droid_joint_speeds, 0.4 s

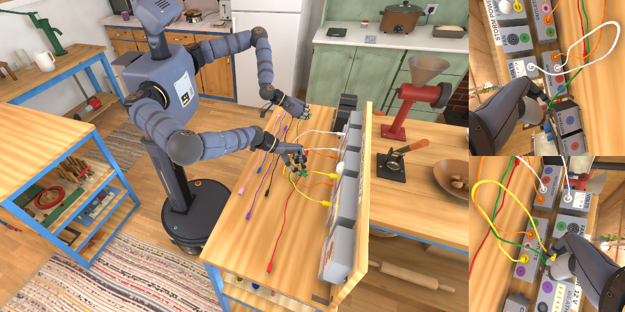R joints 100 39 -122 108 16 -59 40, 645 -191 1015, 62 -54 -57, 66 75 1, 2, tips 14 35 124, 16 58 126, 7 45 63, -10 43 56, -22 42 51. L joints 100 35 -122 110 16 -64 42, 632 165 1014, 61 55 -57, -68 74 -1, 2, tips 15 -34 125, 16 -58 126, 7 -45 63, -10 -42 56, -22 -42 51. Torso joints 742. Base. Camera 621 -813 1691, -25 67 -70, 96 29 -7

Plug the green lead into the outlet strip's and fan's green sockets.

[0.11, 0.00, -0.05, 0.03, -0.11, 0.52, -0.16, 1.00, 0.000, 0.000, 0.000, 0.000, 0.000, 0.000, 0.000, 0.000, 0.000, 0.000, 0.000, 0.000, 0.000, 0.000, 0.000, 0.13, 0.21, -0.11, -0.02, -0.22, 0.84, -0.25, 1.00, 0.002, 0.000, -0.002, 0.001, 0.000, 0.000, 0.000, 0.000, 0.000, 0.000, 0.000, 0.000, 0.000, 0.000, 0.000, 0.002, 0.000, 0.000, 0.000]
